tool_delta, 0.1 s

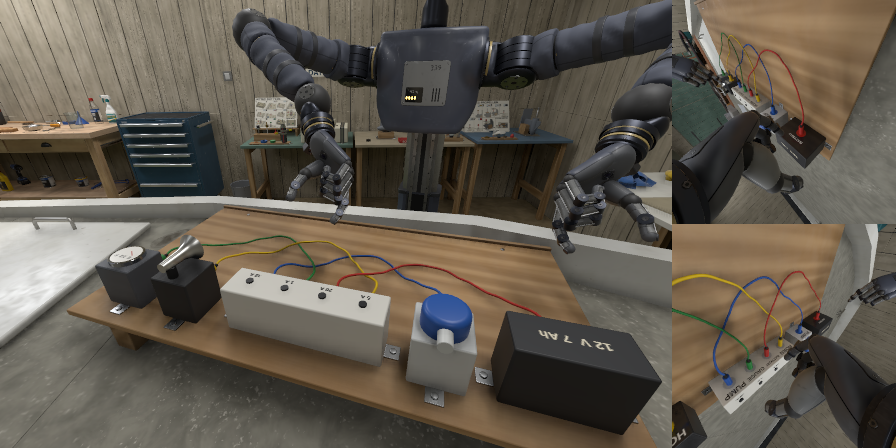R -43 219 489, -43 51 -75, 88 42 -22, 48, tips 15 4 124, 15 89 126, 6 43 74, -10 40 66, -21 39 60. L 371 220 363, -10 50 -86, 84 -42 -34, 48, tips 15 -4 125, 15 -90 125, 7 -44 74, -10 -40 66, -21 -39 59. Camera 374, -1 46 89, 100 2 0

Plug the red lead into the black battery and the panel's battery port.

done
